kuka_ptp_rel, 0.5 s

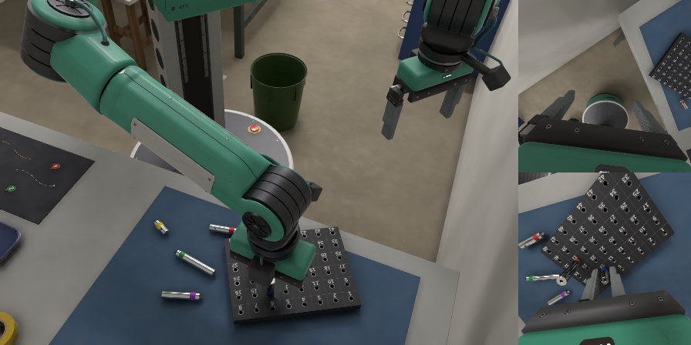R joints 96 17 -116 51 -69 75 83, 781 -183 44, 0 1 -100, 79 61 0, 20. L joints 96 27 -87 79 94 -96 52, 680 137 179, 0 0 -100, 0 -100 0, 110. Torso joints 552. Camera 1106 -371 729, -59 30 -75, 44 90 1

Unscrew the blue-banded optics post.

R: PTP_REL {A1 1.56, A2 -0.60, A3 -3.75, A4 0.63, A5 2.92, A6 -1.67, A7 52.05}
R: GRIP(0.0)
